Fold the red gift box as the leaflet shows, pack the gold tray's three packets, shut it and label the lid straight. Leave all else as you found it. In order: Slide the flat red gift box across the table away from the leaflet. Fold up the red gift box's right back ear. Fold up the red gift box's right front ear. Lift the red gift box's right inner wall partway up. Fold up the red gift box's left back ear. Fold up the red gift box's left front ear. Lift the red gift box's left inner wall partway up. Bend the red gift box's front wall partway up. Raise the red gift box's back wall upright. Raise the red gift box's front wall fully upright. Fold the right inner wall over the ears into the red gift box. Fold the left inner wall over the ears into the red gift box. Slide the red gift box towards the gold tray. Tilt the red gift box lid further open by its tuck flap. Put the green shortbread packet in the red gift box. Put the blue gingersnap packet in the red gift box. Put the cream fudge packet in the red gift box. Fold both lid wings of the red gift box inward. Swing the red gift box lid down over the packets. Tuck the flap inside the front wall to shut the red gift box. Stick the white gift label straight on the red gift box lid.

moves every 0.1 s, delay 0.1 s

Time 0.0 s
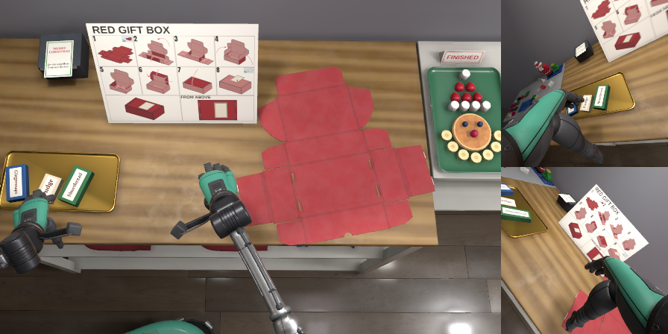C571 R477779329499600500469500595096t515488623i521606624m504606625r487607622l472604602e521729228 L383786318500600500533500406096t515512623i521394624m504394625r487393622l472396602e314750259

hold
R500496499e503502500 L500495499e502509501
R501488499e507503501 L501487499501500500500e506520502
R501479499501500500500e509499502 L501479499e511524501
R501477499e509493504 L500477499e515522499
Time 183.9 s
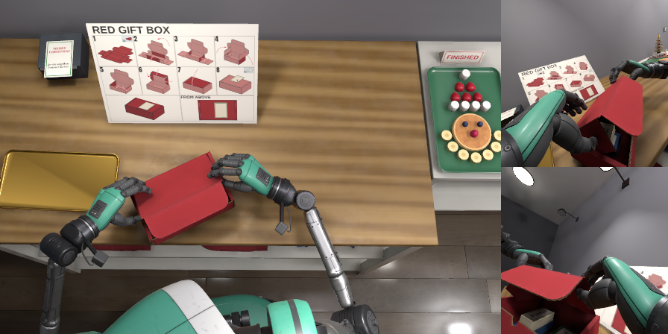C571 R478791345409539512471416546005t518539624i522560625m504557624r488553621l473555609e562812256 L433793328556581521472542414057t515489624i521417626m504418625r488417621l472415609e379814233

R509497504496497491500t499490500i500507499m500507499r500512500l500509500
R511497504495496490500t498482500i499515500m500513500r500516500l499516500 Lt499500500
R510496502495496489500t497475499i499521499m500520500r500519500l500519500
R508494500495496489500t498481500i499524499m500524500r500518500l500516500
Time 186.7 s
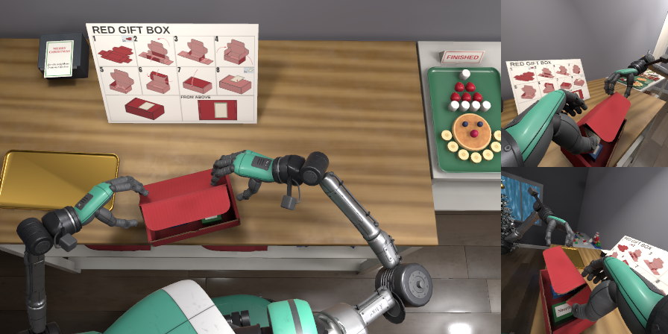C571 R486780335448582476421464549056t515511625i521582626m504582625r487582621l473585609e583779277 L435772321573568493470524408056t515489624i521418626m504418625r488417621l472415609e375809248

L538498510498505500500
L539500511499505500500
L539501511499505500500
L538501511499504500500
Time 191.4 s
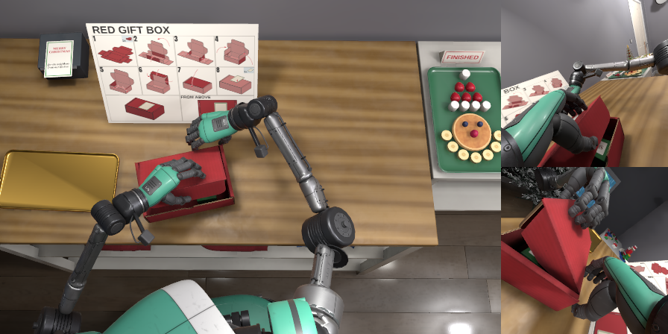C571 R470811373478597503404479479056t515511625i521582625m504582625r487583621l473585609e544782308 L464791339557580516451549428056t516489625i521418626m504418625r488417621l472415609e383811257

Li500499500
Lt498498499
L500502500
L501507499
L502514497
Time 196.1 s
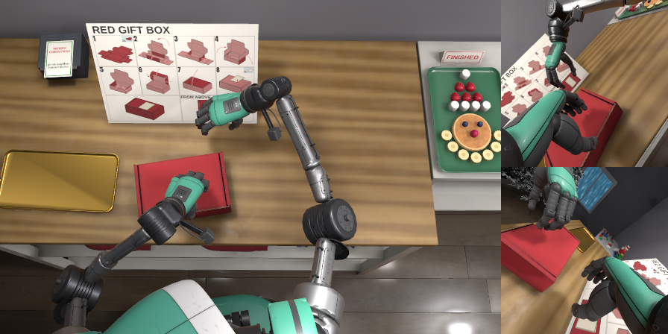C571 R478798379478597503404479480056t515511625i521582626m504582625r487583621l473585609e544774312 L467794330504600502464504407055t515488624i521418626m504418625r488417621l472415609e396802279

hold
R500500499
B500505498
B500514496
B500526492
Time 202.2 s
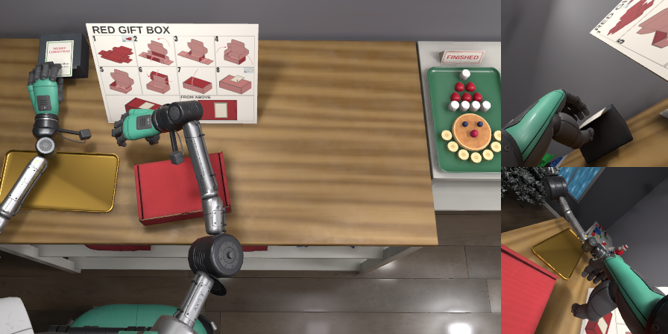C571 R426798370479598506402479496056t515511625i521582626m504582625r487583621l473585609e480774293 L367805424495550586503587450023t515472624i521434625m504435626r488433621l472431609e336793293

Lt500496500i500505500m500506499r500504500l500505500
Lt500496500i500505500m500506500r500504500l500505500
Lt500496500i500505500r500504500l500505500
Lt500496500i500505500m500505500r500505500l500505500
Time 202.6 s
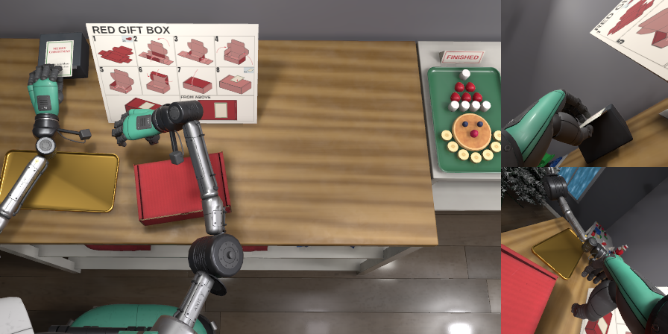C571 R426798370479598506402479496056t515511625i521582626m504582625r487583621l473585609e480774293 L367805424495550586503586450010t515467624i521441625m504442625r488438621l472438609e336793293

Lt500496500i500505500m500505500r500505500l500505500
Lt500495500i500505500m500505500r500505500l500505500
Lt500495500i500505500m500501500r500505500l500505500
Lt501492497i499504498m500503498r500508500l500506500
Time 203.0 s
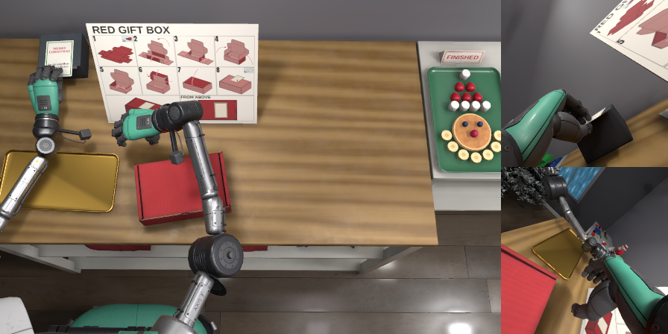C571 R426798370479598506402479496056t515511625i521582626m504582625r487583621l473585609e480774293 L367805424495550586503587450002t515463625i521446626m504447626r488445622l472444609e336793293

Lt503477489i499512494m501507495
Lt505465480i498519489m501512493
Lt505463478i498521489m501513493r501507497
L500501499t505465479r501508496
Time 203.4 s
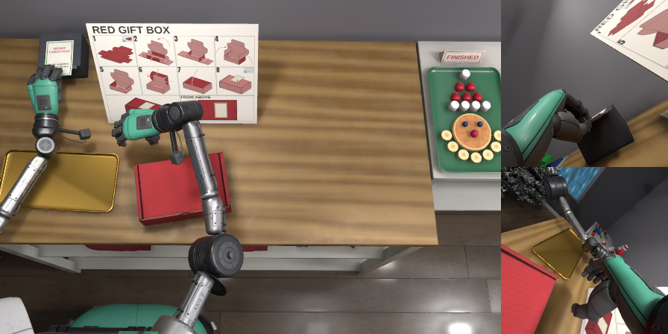C571 R426798370479598506402479496056t515511625i521582626m504582625r487583621l473585609e480774293 L367804425495550587503587450000t516458623i522448625m505447625r487449622l472449609e336793293

L500496499m500514493l500501500
L500491499r502508496
L500486499
L500484498
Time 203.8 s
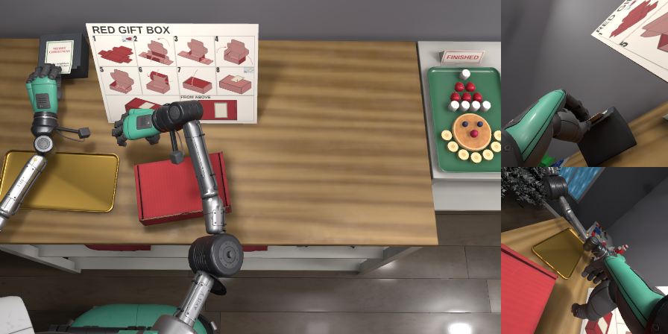C571 R426798371479598506402479496056t515511625i521582626m504582625r487583621l473585609e480774293 L367802425495550586503587450000t516458623i521448625m506448625r487450621l472450609e336793293

L500483498
L500482499t504468481i498522488r500503499
L500480499t504470483i498523488
L500479498
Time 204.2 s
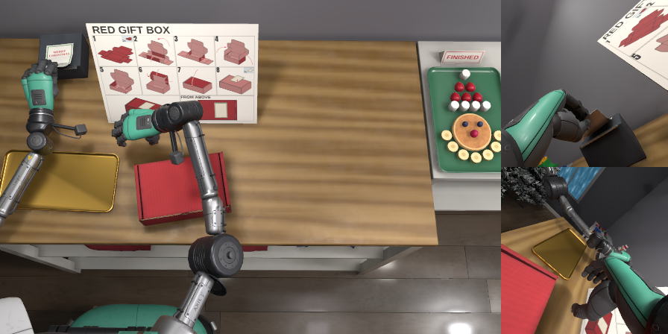C571 R426798370479598506402479496056t515511625i521582626m504582625r487583621l473585609e480774293 L367795424495550586503586450000t516456622i521447625m506448625r488456619l473450609e335793293

L500478497
L500476497
L500475497m499514492r500501500
L500475497
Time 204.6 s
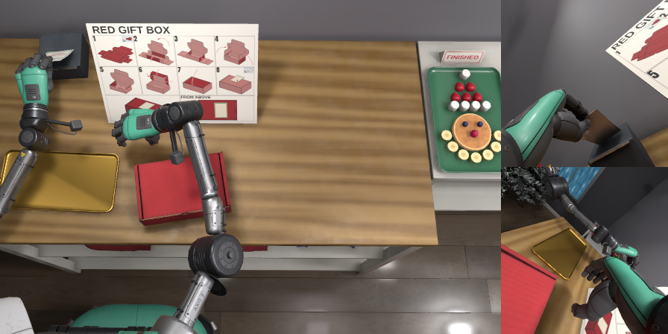C571 R426798370479598506402479496056t515511625i521582626m504582625r487583621l473585609e480774293 L367786423495550586503586450000t516456622i520447625m506448625r488456619l473450609e333793293

L500476497
L500477497
L500485497
hold
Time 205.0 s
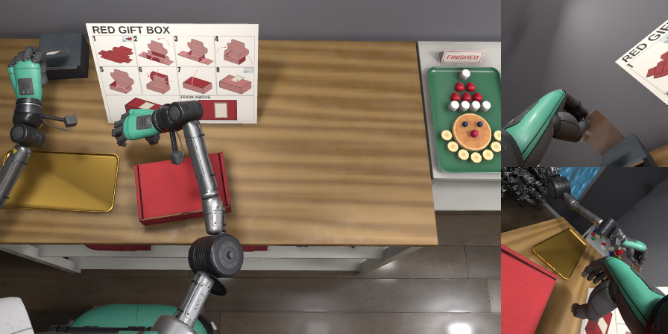C571 R426798370479598506402479496056t515511625i521582626m504582625r487583621l473585609e480774293 L367777422495550586503586450000t515456622i520447625m503448625r488457619l473450609e331791294

hold
L500500500
R503499500500501499500t500502500i500498500m500497500r500497500l500497500 L502499496t504471484i499524487r500499500
R517494499498506492500t500503500i500499500m500499500 L510494477e491510492
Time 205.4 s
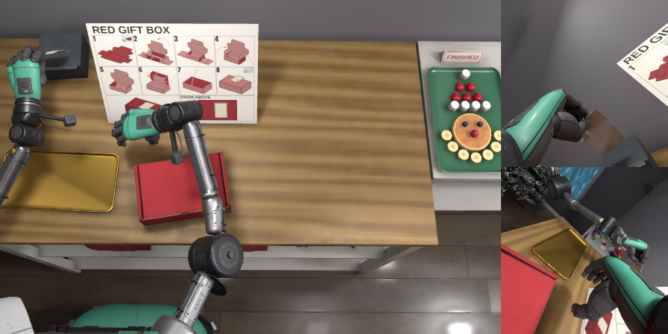C571 R426798370479598506402479496056t515511625i521582626m504582625r487582621l473585609e480774293 L367776422495551586503586450000t515456622i520447625m503448625r488457619l473450609e331791294

R532488499496512485500t501512499i500495499m500497500r500498500 L519489456501499500500e487518484
R541484498494516482500t500502500i500498500m500499500 L525486443500498500500r500501500e490521481
R542484498494516481500t501510498i500493499m500496499 L528486442500498500500e497520482
R542486499494516481500t500495500i500501500m500499500 L531489445500498500500e505517485
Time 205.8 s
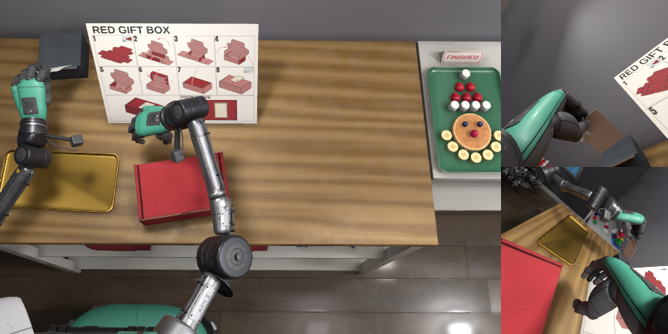C571 R440794370500600502401499513046t515518624i521579626m504580625r487580621l473582609e485769292 L375772404494550586504586450000t515456622i520447625m503448625r488456619l473450609e327797289

R539487500495515482500 L535490449500498500500e510513490
R526491500497510488500m500502501 L541491452499498500500m502514491r500499501e510503499
Rm500501500 L545492454e510494508
L547492457500498500500e518494509
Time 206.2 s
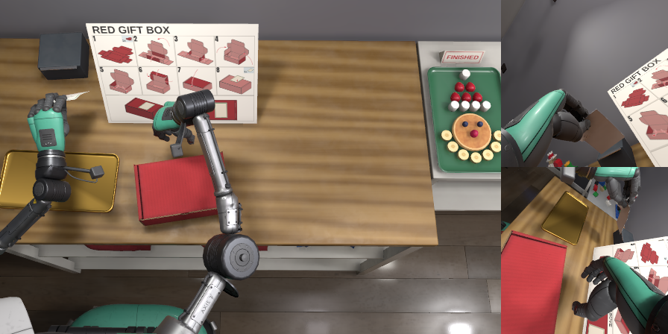C571 R454789369520598494407521529050t515515624i521579625m504579625r487580621l473582609e489763292 L389769384492551586505586450000t515456622i521447625m505448625r488456620l473450609e329802285

L549493458e530499505
L550493458499498500500t503472484m498515490e539501501
L550492458e542500499
L550493458500498499500e538490505
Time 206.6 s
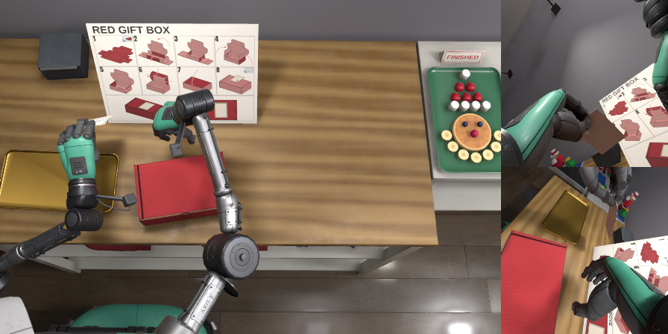C571 R454789370520598494407521529050t515514624i521579625m504579625r487580621l473582609e489762292 L409766366490551585506586449000t516456622i521447625m505448625r488456620l473450609e340801287

R500500500 L546494461e530479514
L529496475500499500500e517480513
L511499491
hold
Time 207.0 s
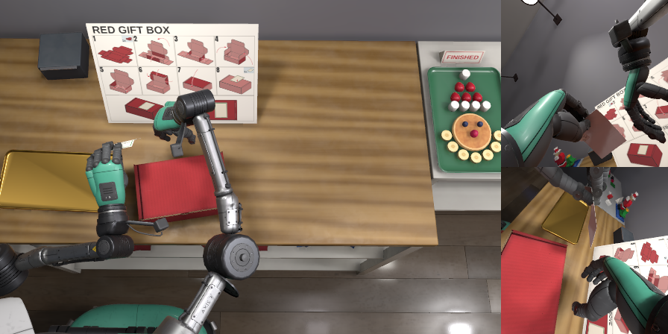C571 R454789370520598494407521529050t515514624i521579625m504579625r487580621l473582609e488762292 L424764353488550586507586450000t515456622i521447625m504448625r488456620l473450609e352795290

hold
hold
hold
B499497500
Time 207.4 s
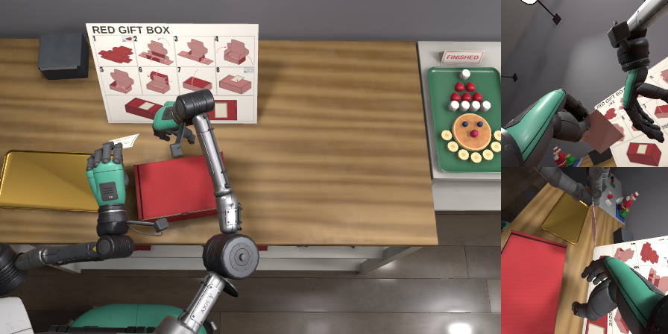C571 R454789370520598494407521529050t515514624i521579625m504579625r487580621l473582609e488762292 L424764353489551585507586450000t515456622i521447625m504448625r488456620l473450609e353795290

Lt503472485i498524487 B497491500
B493482501
B490473502
B487464503
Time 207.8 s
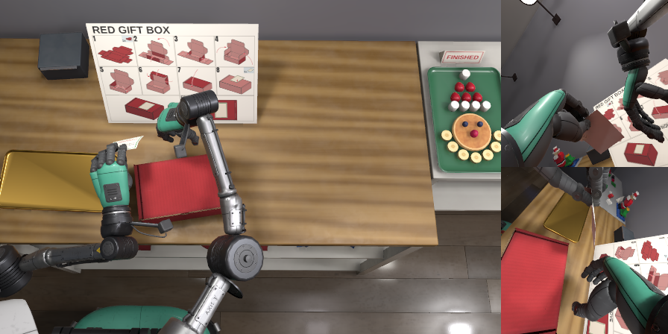C571 R457789368520598494407521529050t515514624i521579625m504579625r487580621l473582609e492762291 L427764352489551585507586449000t515456622i522447625m504448625r488456620l473450609e356795289

B485458503
B483455503
B483455503
B484456503
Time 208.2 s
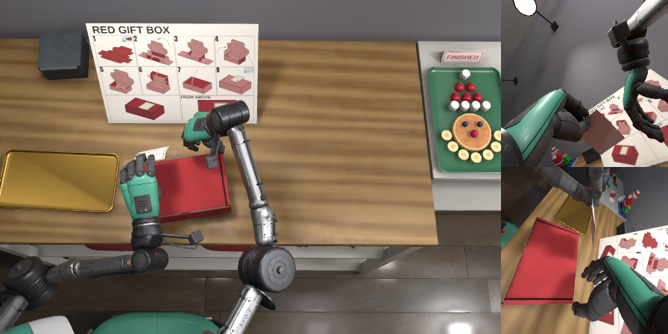C571 R474789362520598494406521528050t515514624i521579625m504579625r487580621l473582609e507762285 L445764345488551585507586450000t515456622i522447625m504448625r488456620l473450609e371795282

B485460502
B487466502
B490473502
Lt503473486 B493482501
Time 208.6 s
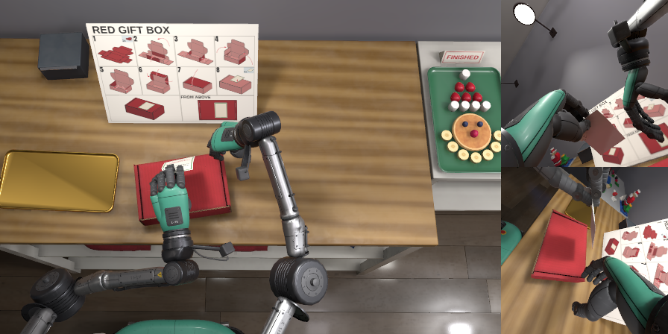C571 R489789356520598495406520528050t515514624i521579625m504579625r487580621l473582609e523762279 L460764339487551585508586450000t515456622i522447625m504448625r488456620l473450609e387795275

B497491500
hold
hold
hold
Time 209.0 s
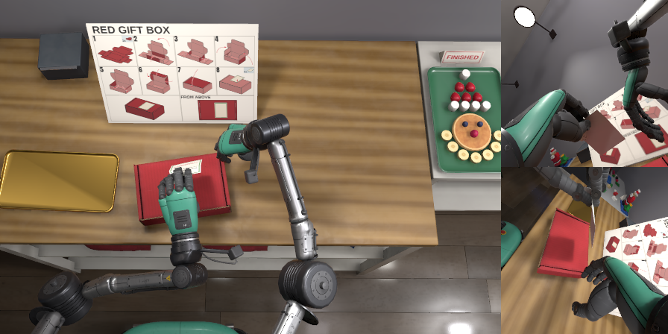C571 R492789355520598495406521528050t515514624i521579625m504579625r487580621l473582609e528762278 L462764338487551585508586450000t515456622i522447625m504448625r488456620l473450609e392795274

hold
hold
R500499498 L501529507e489499503
R499500497 L499554515e484504499
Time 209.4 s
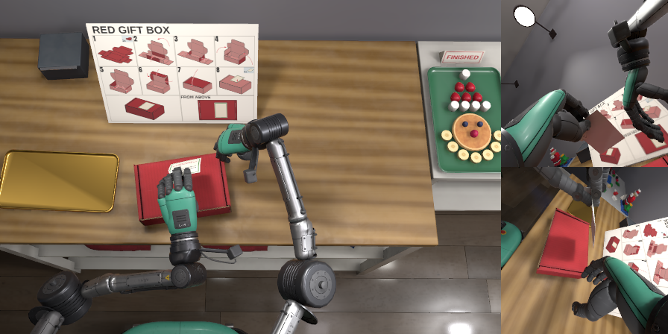C571 R492789355520598495406521528050t515514624i521579625m504579625r487580621l473582609e528762278 L463764338487551585508586450000t515456622i522447625m504448625r488456620l473450609e392795274

L497546514
L499518505
R500499499
hold
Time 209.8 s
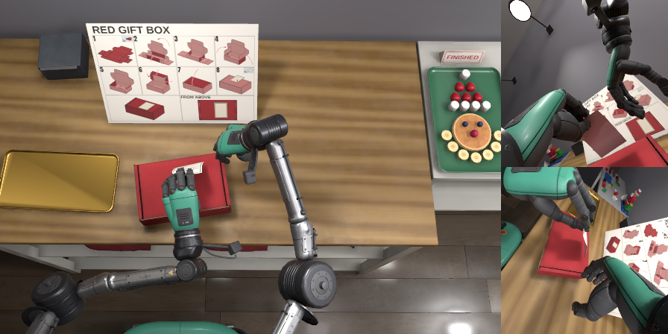C571 R492789354520598494406521528050t515514624i521579625m504579625r487580621l473582609e528763277 L462779343487551585508586450000t515456622i522447625m504448625r488456620l473450609e388796273

hold
hold
R499500501
R498500500 L499499500
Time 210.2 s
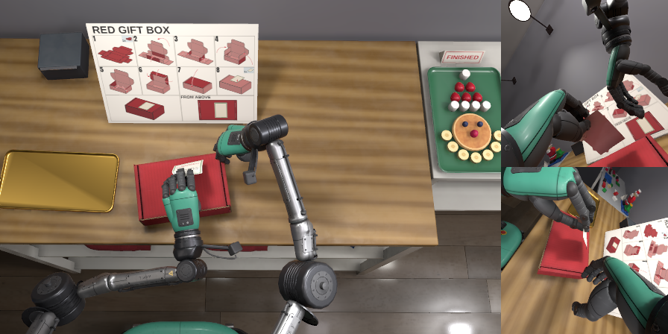C571 R491789354520598494406521528050t515514624i521579625m504579625r487580621l473582609e528763277 L462779342487551585508586450000t515456622i522447625m504448625r488456620l473450609e388796273

R499499500
hold
Li497525486m501516490
hold
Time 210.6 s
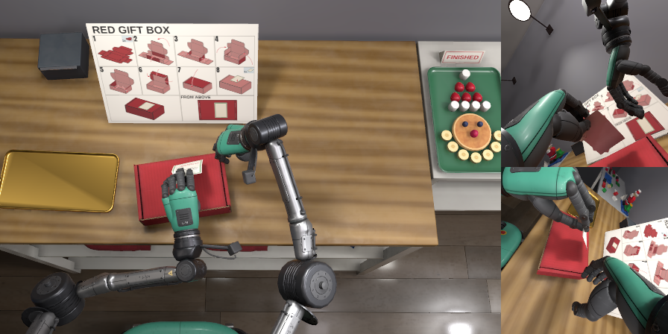C571 R491789354520598495406521528050t515514624i521579625m504579625r487580621l473582609e528762278 L462779342487551585508586450000t515456622i522447625m504448625r488456620l473450609e388796273

L499503502
L498509505
L498513506501499501500
L499512503
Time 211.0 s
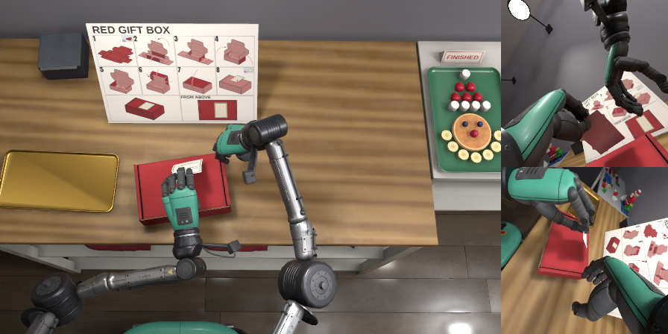C571 R491789354520598495406521528050t515514624i521579625m504579625r487580621l473582609e528762278 L461781344487551585508586450000t515456622i521447625m505448625r488456620l473450609e387797273

L500510500500500500500
L500509497
L501510495
L501510492499500500500
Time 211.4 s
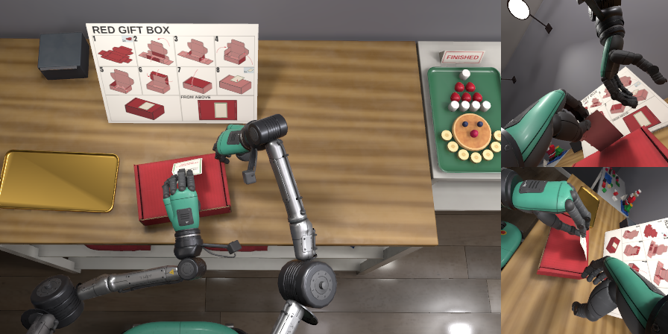C571 R491789354520598495406521528050t515514624i521579625m504579625r487580621l473582609e528762278 L461786344486550585508586450000t515456622i521447625m505448625r488456620l473450609e387798272

L502510491
L502509490499500500500
R497500499 L502509490499500500500
R493501498 L501510491498500499500
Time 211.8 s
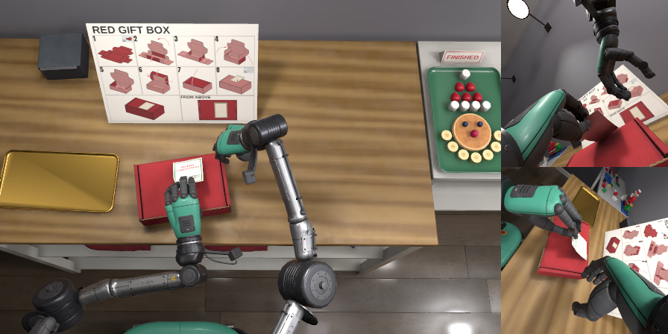C571 R491789354520598494406521528050t515514624i521579625m504579625r487580621l473582609e528762278 L462790340486551585508586449000t515456622i521447625m505448625r488456620l473450609e387800270

R489502497 L501511492e499503498
R486503496 L501512493498500500500m500517489
R485503496 L501512493
R484503495 L501513493499500500500
